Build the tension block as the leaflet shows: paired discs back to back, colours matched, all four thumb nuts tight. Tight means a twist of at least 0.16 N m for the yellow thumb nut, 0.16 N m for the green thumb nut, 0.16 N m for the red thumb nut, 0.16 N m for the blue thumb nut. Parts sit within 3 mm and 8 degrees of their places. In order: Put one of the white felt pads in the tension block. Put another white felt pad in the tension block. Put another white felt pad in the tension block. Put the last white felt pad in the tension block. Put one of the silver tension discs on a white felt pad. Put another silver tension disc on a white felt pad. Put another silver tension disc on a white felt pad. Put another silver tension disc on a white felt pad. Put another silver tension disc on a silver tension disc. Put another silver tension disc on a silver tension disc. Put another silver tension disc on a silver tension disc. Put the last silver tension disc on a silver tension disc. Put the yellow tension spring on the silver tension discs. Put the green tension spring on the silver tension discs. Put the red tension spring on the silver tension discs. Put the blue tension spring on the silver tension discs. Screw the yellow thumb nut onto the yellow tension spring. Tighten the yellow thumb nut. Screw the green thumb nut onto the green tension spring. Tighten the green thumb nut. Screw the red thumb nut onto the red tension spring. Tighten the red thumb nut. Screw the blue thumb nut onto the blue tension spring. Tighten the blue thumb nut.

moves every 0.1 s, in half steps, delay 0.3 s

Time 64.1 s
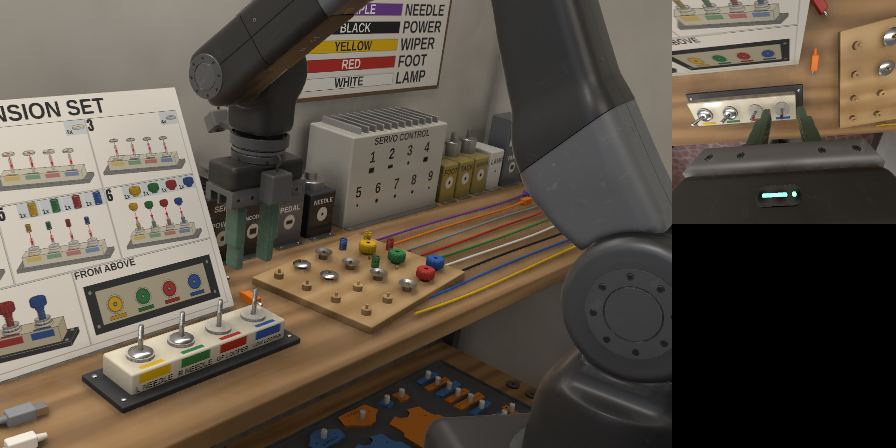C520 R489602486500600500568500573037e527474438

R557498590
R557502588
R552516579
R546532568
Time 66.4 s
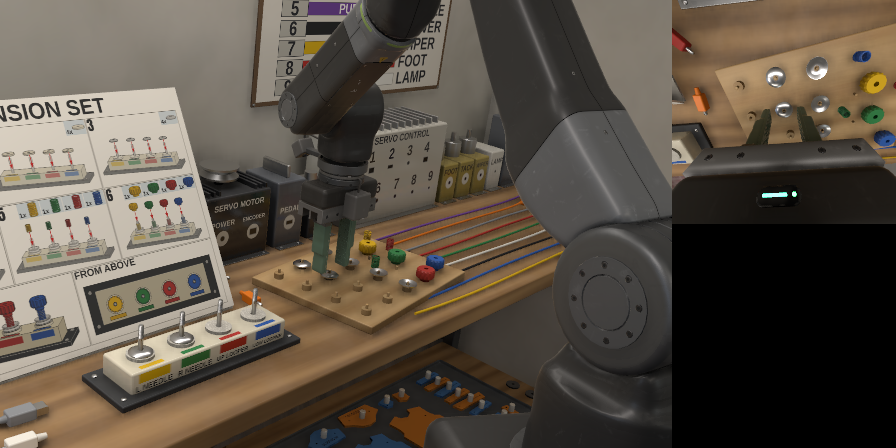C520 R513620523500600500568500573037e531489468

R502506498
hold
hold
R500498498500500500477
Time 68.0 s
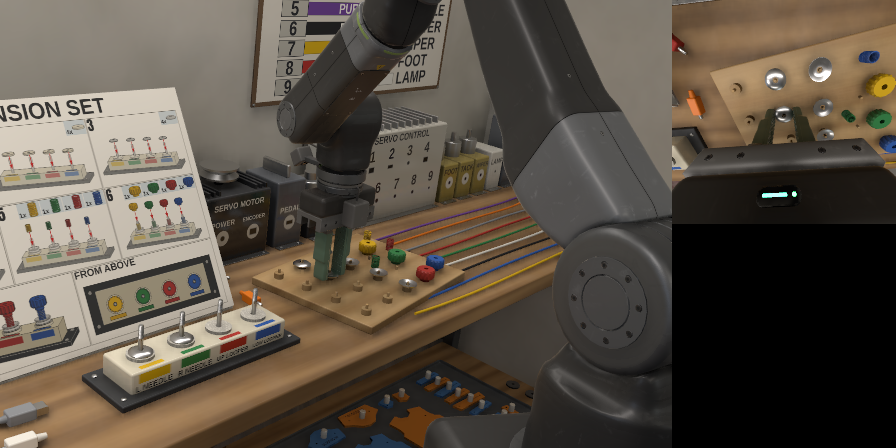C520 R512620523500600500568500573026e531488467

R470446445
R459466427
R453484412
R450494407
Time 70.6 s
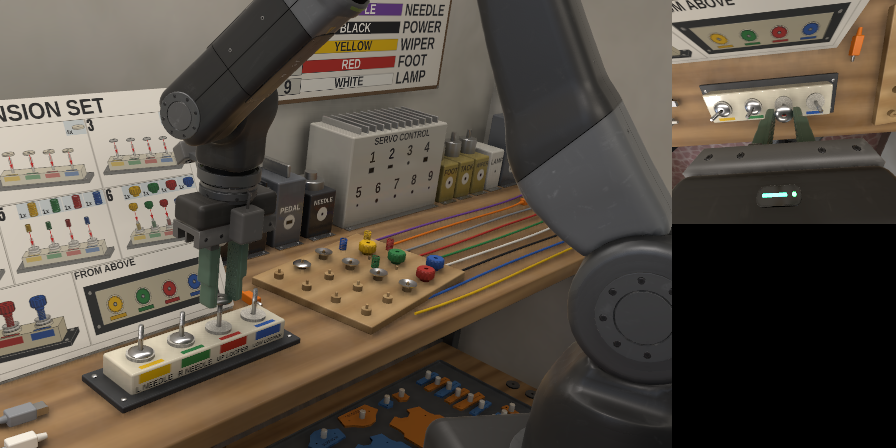C520 R480610467500600500568500573026e520475430

R502510500
R502510500
R500510500
R500510498
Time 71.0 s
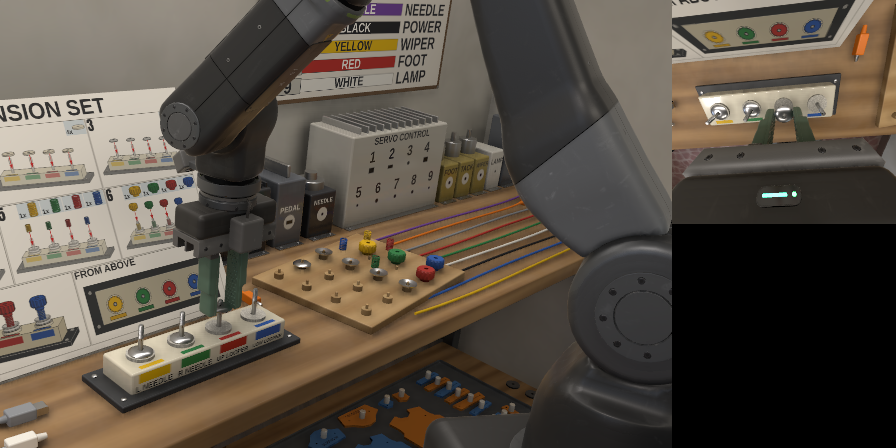C520 R480612466500600500568500573026e518477431

R502508498
R502510498
R502510500
R502510500500500500511
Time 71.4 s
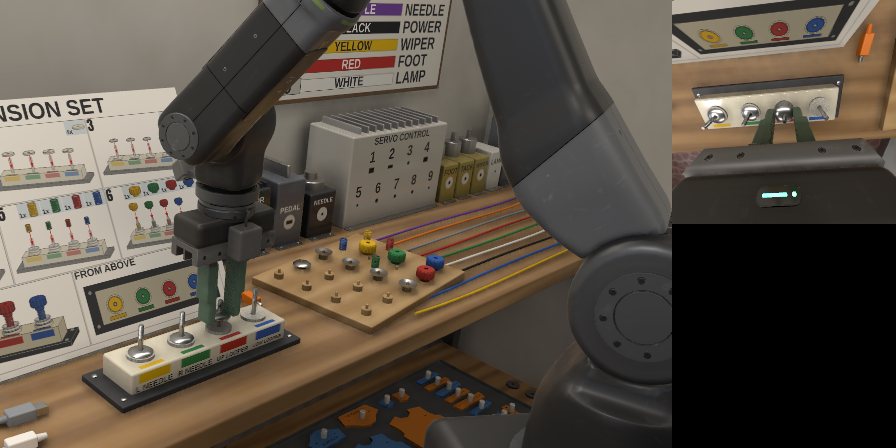C520 R480614466500600500568500573026e516478431

hold
hold
hold
R502500498
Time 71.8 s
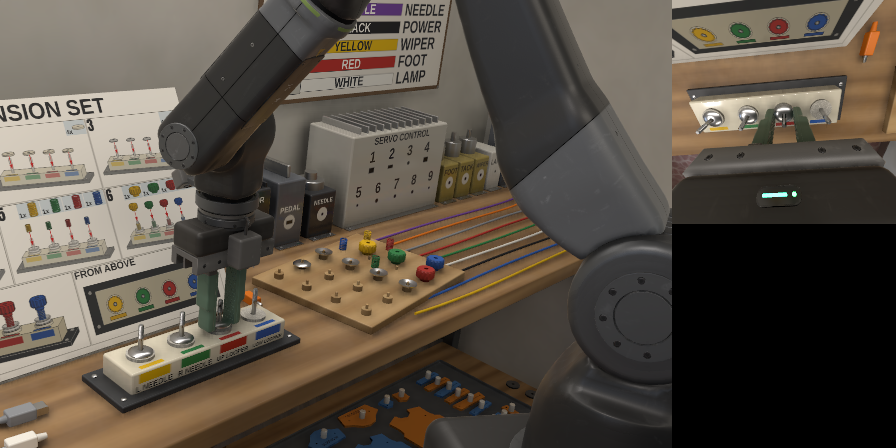C520 R480616467500600500568500573037e515479432

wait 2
R502486500
R502470500
R502454502
R505446509
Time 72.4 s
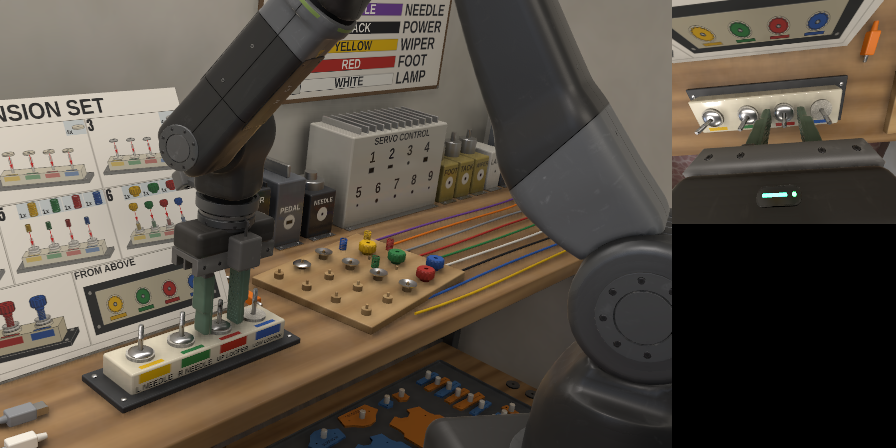C520 R480616466500600500568500573037e515479432

R513452532
R523464558
R530480580
R534490592
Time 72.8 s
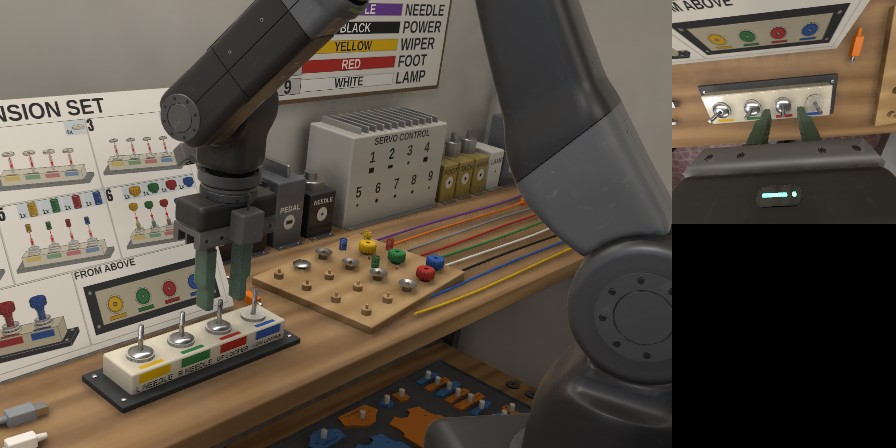C520 R480606468500600500568500573037e522474430

R535496599
R537498599
R537500599
R535500597
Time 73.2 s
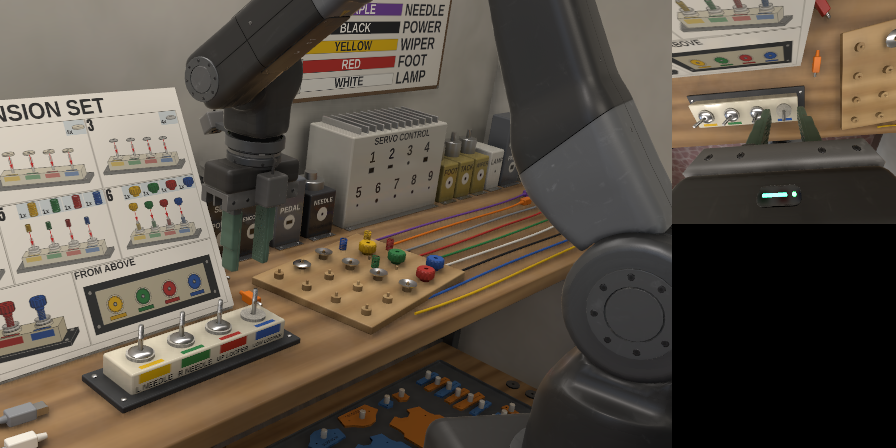C520 R487602487500600500568500573037e526475440

R535498597
R535502597
R534516589
R528530577
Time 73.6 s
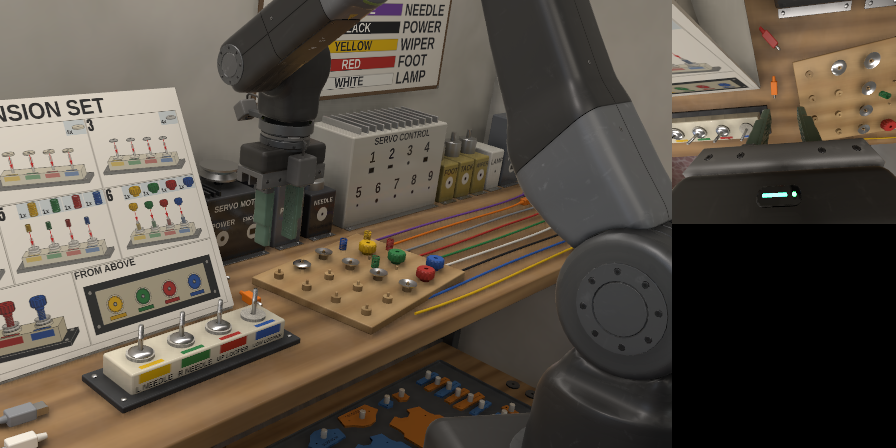C520 R494603509500600500568500573037e528480453

R520542554
R513550530
R508544513
R501530504
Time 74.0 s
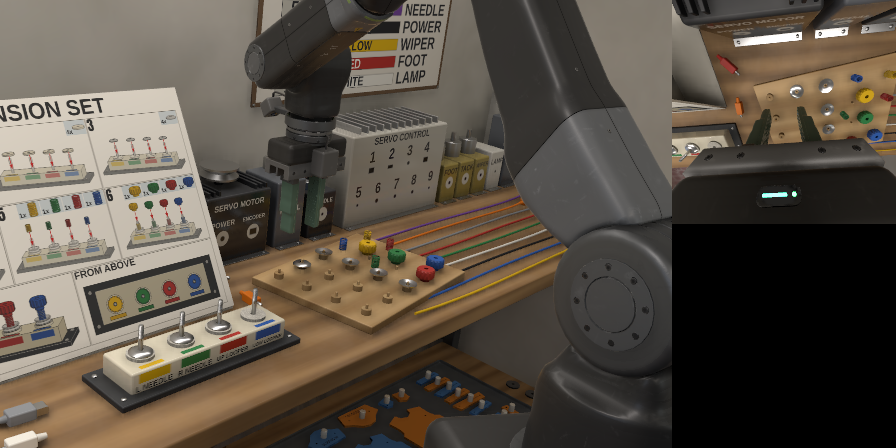C520 R501608527500600500568500573037e528488465

R500514498
hold
hold
hold
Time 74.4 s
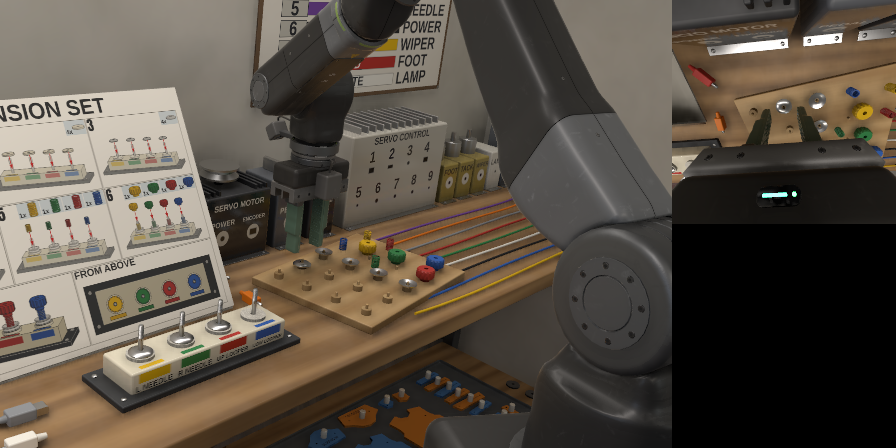C520 R502616530500600500568500573037e527492469

hold
R502500498
R502504498
R502508498
R502508498
R502510498
